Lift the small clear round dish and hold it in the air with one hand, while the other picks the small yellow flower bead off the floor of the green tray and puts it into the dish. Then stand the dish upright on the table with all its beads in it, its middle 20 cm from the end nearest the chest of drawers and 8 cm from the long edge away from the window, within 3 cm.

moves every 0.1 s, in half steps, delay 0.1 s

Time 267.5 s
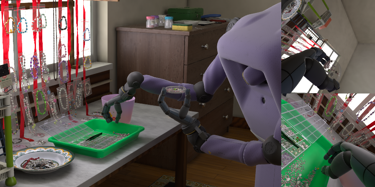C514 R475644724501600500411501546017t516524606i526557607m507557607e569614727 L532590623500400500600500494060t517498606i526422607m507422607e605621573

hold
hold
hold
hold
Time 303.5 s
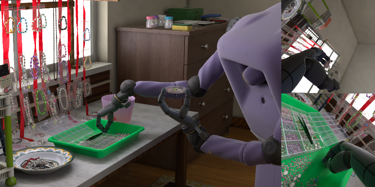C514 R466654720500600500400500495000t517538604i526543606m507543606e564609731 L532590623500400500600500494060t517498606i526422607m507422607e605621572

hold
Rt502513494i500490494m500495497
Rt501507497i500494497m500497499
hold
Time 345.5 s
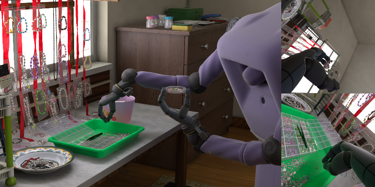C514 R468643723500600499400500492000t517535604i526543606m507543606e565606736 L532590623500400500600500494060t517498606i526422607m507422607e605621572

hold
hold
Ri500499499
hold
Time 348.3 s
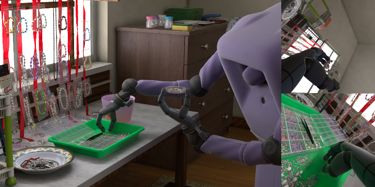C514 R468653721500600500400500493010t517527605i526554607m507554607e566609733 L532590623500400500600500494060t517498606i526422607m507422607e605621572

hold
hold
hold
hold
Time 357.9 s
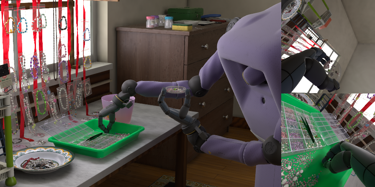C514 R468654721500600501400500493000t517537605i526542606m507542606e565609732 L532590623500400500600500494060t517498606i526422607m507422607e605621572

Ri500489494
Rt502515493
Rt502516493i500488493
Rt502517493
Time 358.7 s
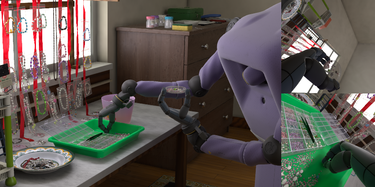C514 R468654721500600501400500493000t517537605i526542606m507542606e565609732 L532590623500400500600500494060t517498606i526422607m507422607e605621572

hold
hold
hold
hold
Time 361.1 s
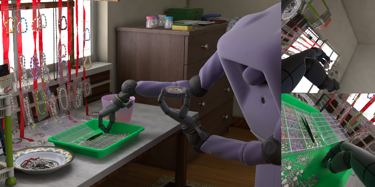C514 R468654721500600501400500493000t517537605i526542606m507542606e565609732 L532590623500400500600500494060t517498606i526422607m507422607e605621572

hold
hold
hold
hold
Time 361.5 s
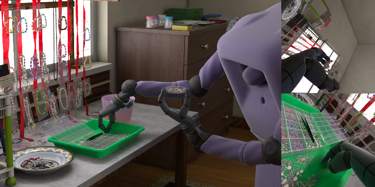C514 R468654721500600501400500493000t517537605i526542606m507542606e565609732 L532590623500400500600500494060t517498606i526422607m507422607e605621572

hold
hold
hold
hold
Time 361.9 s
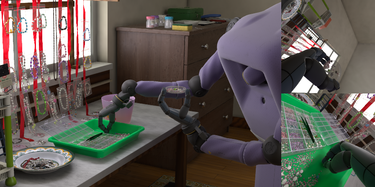C514 R468654721500600501400500493000t517537605i526542606m507542606e565609732 L532590623500400500600500494060t517498606i526422607m507422607e605621572

hold
hold
hold
hold
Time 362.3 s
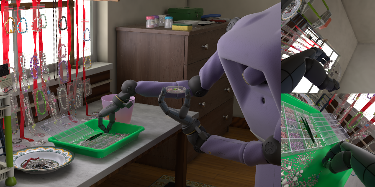C514 R468654721500600501400500493000t517537605i526542606m507542606e565609732 L532590623500400500600500494060t517498606i526422607m507422607e605621572

hold
hold
hold
hold
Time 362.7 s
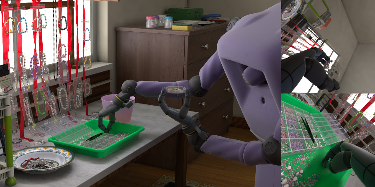C514 R468654721500600501400500493000t517537605i526542606m507542606e565609732 L532590623500400500600500494060t517498606i526422607m507422607e605621572

hold
hold
hold
hold
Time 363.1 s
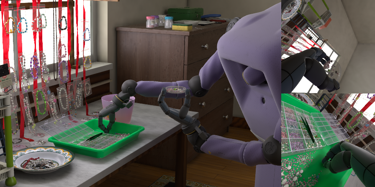C514 R468654721500600501400500493000t517537605i526542606m507542606e565609732 L532590623500400500600500494060t517498606i526422607m507422607e605621572

hold
hold
hold
R502500499
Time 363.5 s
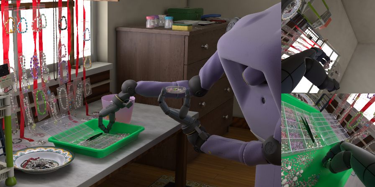C514 R468654721500600501400500493000t517537605i526542606m507542606e565609732 L532590623500400500600500494060t517498606i526422607m507422607e605621572

R502498499
hold
R502496499
R503496500i500486491m500493496
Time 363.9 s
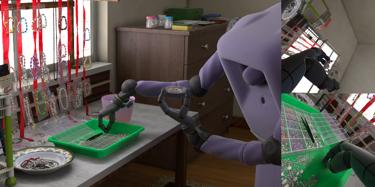C514 R468654721500600501400500493000t516538604i526542606m507542606e565609732 L532590623500400500600500494060t517498606i526422607m507422607e605621572

R503496500
R500494500t502509496i500493496m500498498
R500494500t502511495i500493495m500497498
Rt502513495i500491495
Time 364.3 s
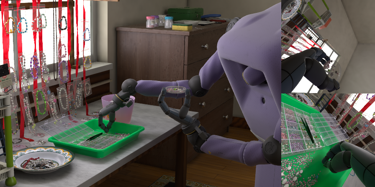C514 R468653721500600501400500493000t517539604i526542606m507542606e565609733 L532590623500400500600500494060t517498606i526422607m507422607e605621572

Rt502517492i500488492m500494496
Rt503518491i500486492m500493496
Rt502516492i500487493m500494497
Rt502512494i500490494m500495497
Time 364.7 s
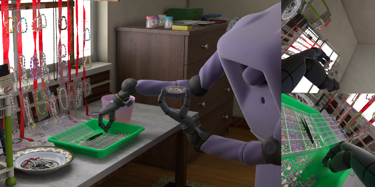C514 R468653721500600501400500493000t517540604i526542606m507542606e565609733 L532590623500400500600500494060t517498606i526422607m507422607e605621572

Rt500505497i500495497m500498499
Rt499499499i500499499m500501500
Rt499497500i500501500m500502501
hold
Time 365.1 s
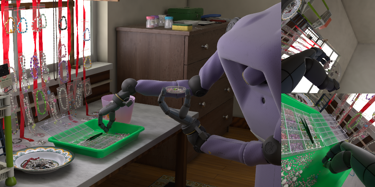C514 R468653721500600501400500493000t517538604i526543606m507543606e565609733 L532590623500400500600500494060t517498606i526422607m507422607e605621572

hold
hold
Rt500499500
Rt500498500m500502501
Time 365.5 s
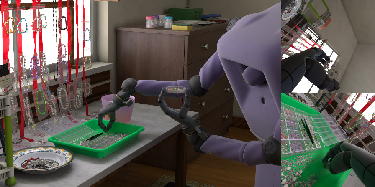C514 R468653721500600501400500493000t517537604i526544606m507544606e565609733 L532590623500400500600500494060t517498606i526422607m507422607e605621572

hold
Ri500501500
hold
Rt500499500
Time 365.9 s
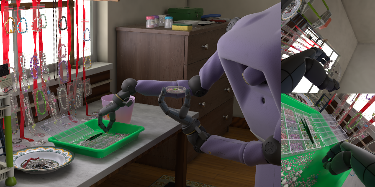C514 R468653721500600501400500493000t517537603i526544606m507544606e565609733 L532590623500400500600500494060t517498606i526422607m507422607e605621572

R502496499
R503490500
R502484503
R501476504i500499500
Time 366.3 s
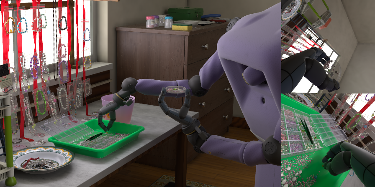C514 R468652721500600501400500493000t517536603i526545607m507545607e565609733 L532590623500400500600500494060t517498606i526422607m507422607e605621572

R501470504497500500500
R501468504
R504470505500498500500t499500500m500500499
R502476503t499501500m500500499
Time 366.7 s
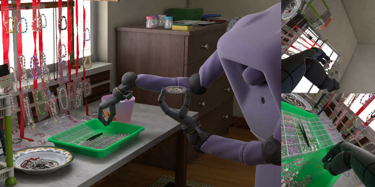C514 R468645722500600499400500492000t517536603i526545607m507545607e565607735 L532590623500400500600500494060t517498606i526422607m507422607e605621572

R502484503500500500500i500498499m500499500
hold
hold
hold
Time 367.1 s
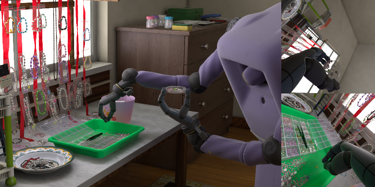C514 R468642723500600500400500492000t516536604i526544607m507544607e565606736 L532590623500400500600500494060t517498606i526422607m507422607e605621572

hold
hold
Ri500498499
hold
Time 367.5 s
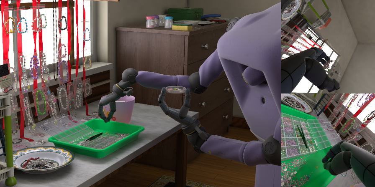C514 R468642723500600499400500492000t516536604i526544607m507544607e565606736 L532590623500400500600500494060t517498606i526422607m507422607e605621572

hold
hold
hold
Ri500498499
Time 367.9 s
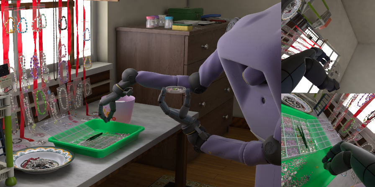C514 R468643723500600499400500492000t516536604i526544607m507544607e565606736 L532590623500400500600500494060t517498606i526422607m507422607e605621572

hold
Ri500497499
hold
hold
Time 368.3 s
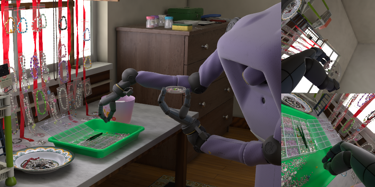C514 R468643723500600499400500492000t516536604i526544607m507544607e565606736 L532590623500400500600500494060t517498606i526422607m507422607e605621572

hold
hold
hold
hold
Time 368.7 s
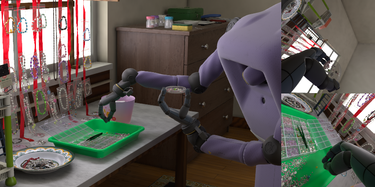C514 R468643723500600499400500492000t516536604i526544607m507544607e565606736 L532590623500400500600500494060t517498606i526422607m507422607e605621572

hold
hold
hold
hold
